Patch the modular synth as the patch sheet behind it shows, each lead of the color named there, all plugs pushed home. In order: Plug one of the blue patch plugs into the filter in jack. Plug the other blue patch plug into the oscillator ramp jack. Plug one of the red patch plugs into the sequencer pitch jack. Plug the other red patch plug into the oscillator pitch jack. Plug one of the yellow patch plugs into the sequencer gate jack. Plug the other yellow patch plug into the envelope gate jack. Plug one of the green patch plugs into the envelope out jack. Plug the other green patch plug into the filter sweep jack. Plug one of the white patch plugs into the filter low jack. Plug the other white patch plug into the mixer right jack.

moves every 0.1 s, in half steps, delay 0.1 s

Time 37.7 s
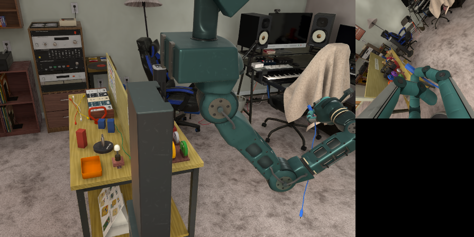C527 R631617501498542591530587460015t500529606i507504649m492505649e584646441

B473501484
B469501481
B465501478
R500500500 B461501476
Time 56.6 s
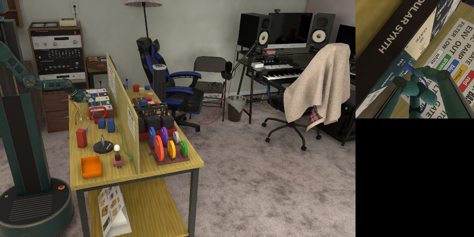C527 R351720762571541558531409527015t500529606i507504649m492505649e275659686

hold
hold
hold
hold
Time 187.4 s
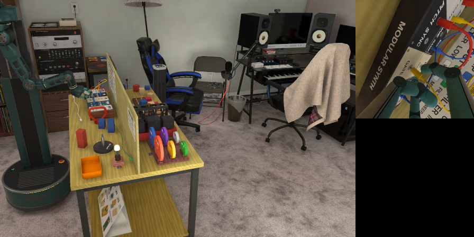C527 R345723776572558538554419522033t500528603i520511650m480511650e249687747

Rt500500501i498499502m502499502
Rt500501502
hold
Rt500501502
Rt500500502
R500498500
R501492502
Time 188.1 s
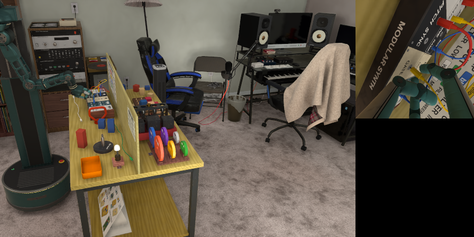C527 R345723776572558538554419522030t500529606i518510652m483510652e249687747

R499484503
R497482503
R497484503
R498490501
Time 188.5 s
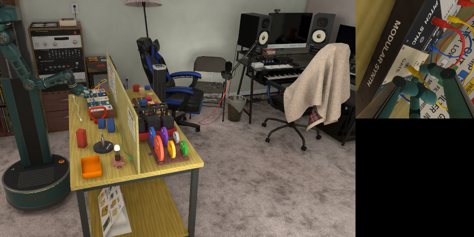C527 R345720777572558538554419522030t500529607i518510652m483510652e249687747

R500496500
hold
hold
Ri493496501m507496501
Ri486492493m514492493
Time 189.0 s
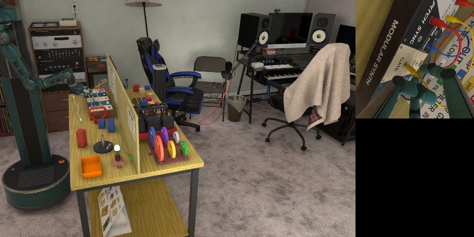C527 R345719777572558538554419522030t500529607i517510653m483510652e249687747

Ri486492493m514492493
Ri487492492m513492492
Ri487492491m513492491
hold
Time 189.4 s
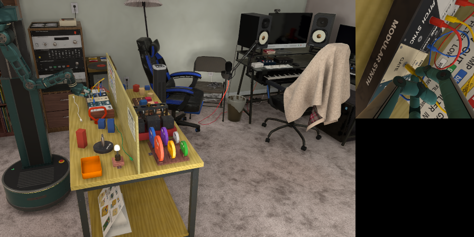C527 R345719777572558538554419522017t500529607i509505650m491505650e249687747

Rt500500497
hold
hold
hold
hold
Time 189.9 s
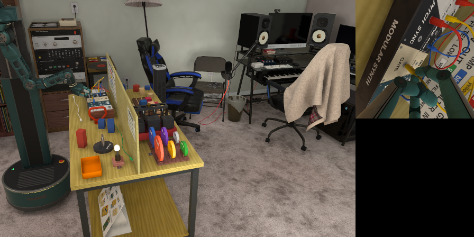C527 R345719777572558538554419522016t500529604i509505649m491505649e249687747

hold
R500506500
R500512500
R497516499
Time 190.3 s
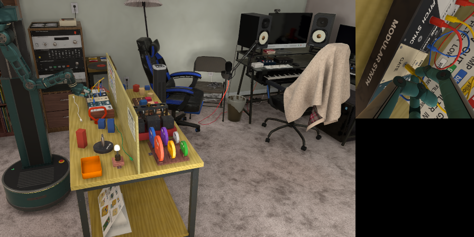C527 R345720777573558538554418521016t500529604i509505649m491505649e249687747

R497520499
R497524499
R497530499
R497532499
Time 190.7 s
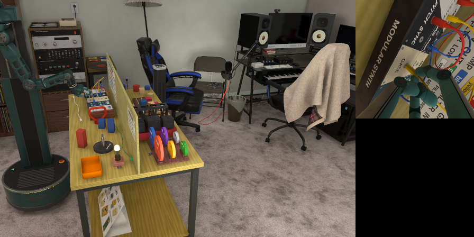C527 R345721777573556538553418521017t500529604i509505649m491505649e249687747

R496534499
hold
hold
Rt500500501
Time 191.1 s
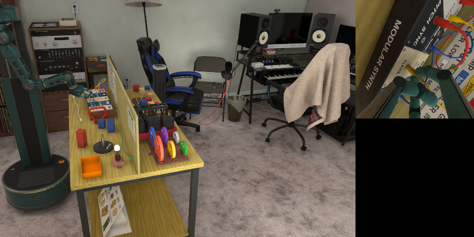C527 R346722777574556538552417521017t500529604i509505649m490506649e249687747

Rt500500502
Rt500500502
R493528498
R493530498t500500498
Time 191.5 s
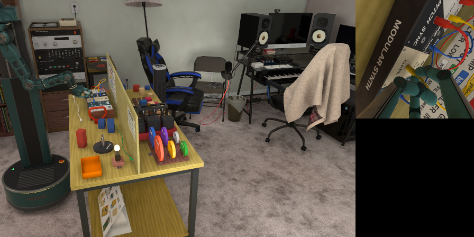C527 R346722777574556538552417521017t500529606i509505649m490506649e249687747

R493532498
hold
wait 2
R491520499
R491510499
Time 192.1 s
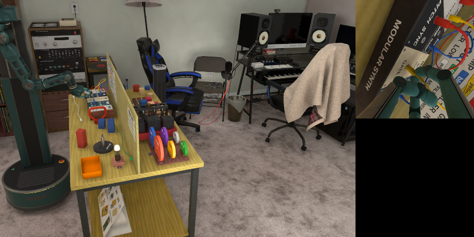C527 R346722777574555538551417521017t500529604i509505649m490506649e249687747

R493504498
R493498498
hold
R496500499
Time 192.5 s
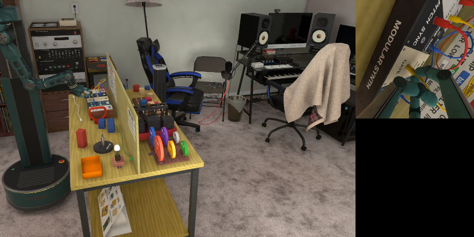C527 R345722777573558538554418521017t500529604i509505649m490506649e249687747

Rt500499499
hold
hold
Ri506504499m494504499
Rt500501501
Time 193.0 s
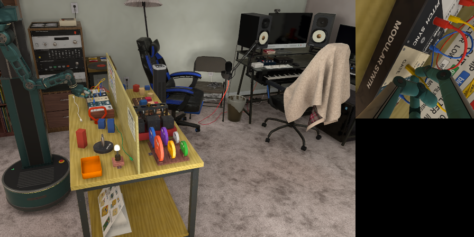C527 R345722777572558538554419521016t500528603i508505649m490506649e249687747

Rt500501502i506504499m494504499
Rt500501502i508504500m493504499
Rt500501503i507504503m494503503
Rt500500501i504502504m497502504
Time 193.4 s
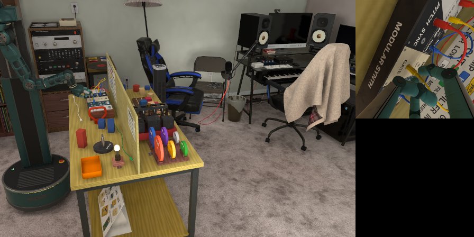C527 R345722777572558538554419522027t500529605i515509648m484510648e249687747

Rt500499498i500500503m501500503
Rt500499497i499500502m501499502
hold
hold
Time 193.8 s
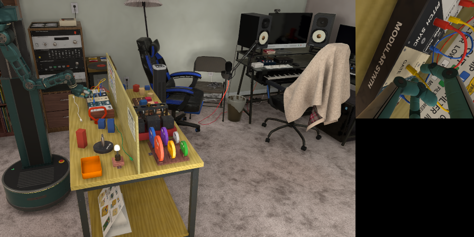C527 R345722777572558538554419522032t500529603i519511652m481511652e249687747

R482484492
R463470481t500500501
R445464471
R432466465t500501502
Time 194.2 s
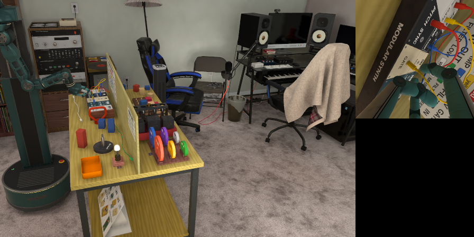C527 R340718774572558538554419522032t500529604i519511652m481511652e246688746

R424472462t500501502
R427480463t500501502
R438486470t500500501
R452492475
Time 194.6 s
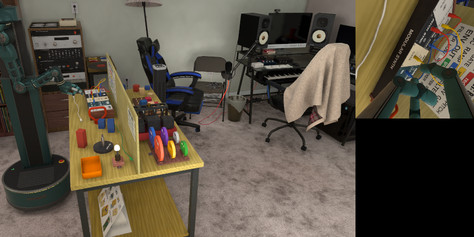C527 R325712767572558538554419522033t500530606i519511652m481511652e234690744

R473498484
R490500495
hold
hold
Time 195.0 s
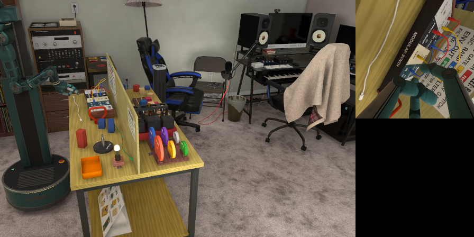C527 R320711764572558538554419522032t500529606i519511652m481511652e228691743

hold
hold
R504496488490494497500
R511490477483488494500
R515482467476482492500
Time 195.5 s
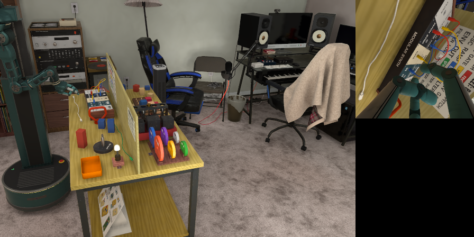C527 R320711764572558537553419524032t500529606i519511652m481511652e228690743

R516478462471480491500
R517476460469478492500
R517474458468478493500
R517472458468480493500
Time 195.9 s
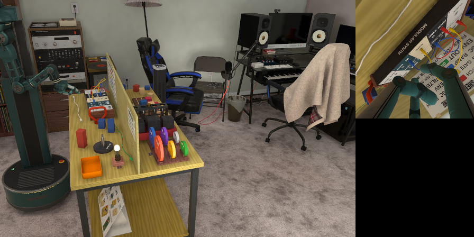C527 R324707756570561536543423546032t500529606i519511652m481511652e233690743

R517470458468480493500
R517468458466480493500
R517466458466480493500
R517464460466480495500
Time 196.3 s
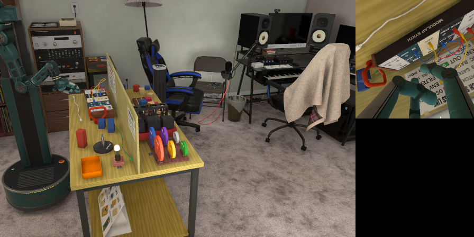C527 R327701747568566532531434569032t500529606i519511652m481511652e239689742

R517462460466480495500
R515460460467478497500
R515462458467480497500
R513462461469482496500
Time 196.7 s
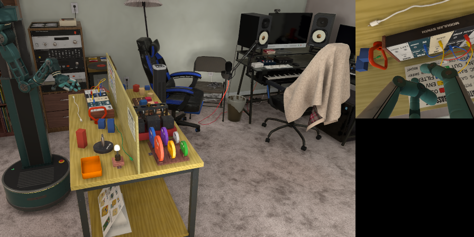C527 R330694739566570526518452586032t500529606i519511652m481511652e245688741

R513466465471482498500
R511470472476486498500
R508478480480490499500
R504488488
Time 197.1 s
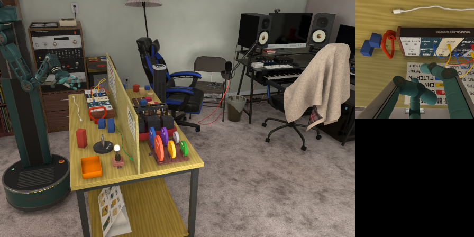C527 R333687731564574519505470595032t500529606i519511652m481511652e251686740

R501496496496498499500
R500500500
hold
hold
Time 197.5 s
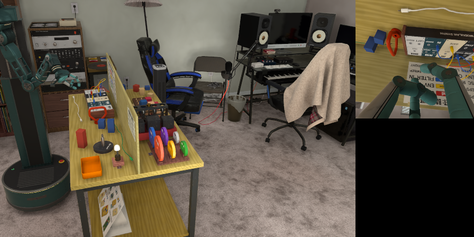C527 R333685730564575517503475597032t500529606i519511652m481511652e252686740

hold
B502500501
B508500502
B517500505
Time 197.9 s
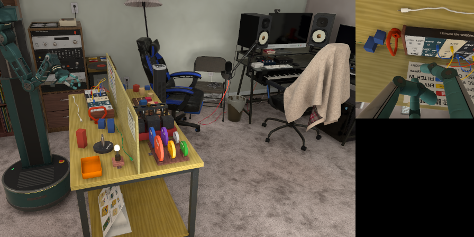C527 R334685730564575517503475597032t500529606i519511652m481511652e252686740

B527500508
B535500510
B543501512
B551501515
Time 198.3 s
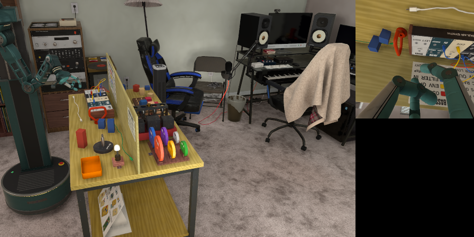C527 R338685721564575518501475597032t500529606i519511652m481511652e255686732

B558501516
B563501516
B567501518
B571501519
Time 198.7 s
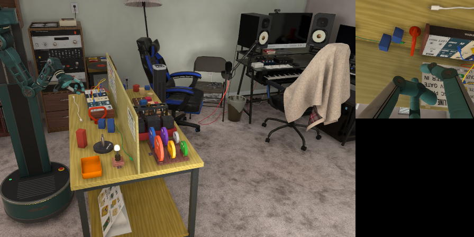C527 R348685704563575521496475597032t500529606i519511652m481511652e264686712

B573501519
B574501520
B574502521
B573502521
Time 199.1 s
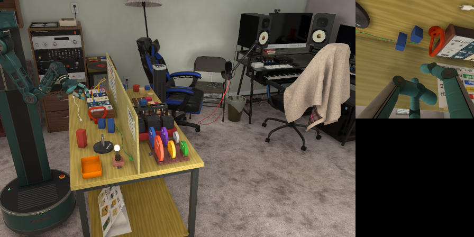C527 R361685683562575525491475596032t500529606i519511652m481511652e277686687

B570501519
B566501516
B561501516
B555501515
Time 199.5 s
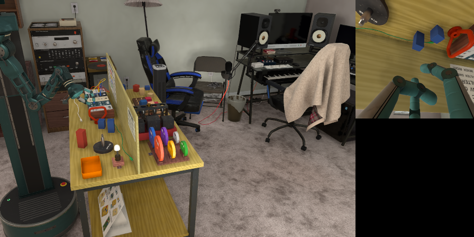C527 R375685664560575529486475596032t500529606i519511652m481511652e291686663

B548501512
B541501511
B533501509
B524500506
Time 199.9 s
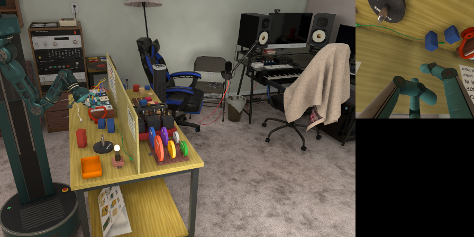C527 R385685652559575531482475595032t500529606i519511652m481511652e302686646

B515500503
hold
hold
hold
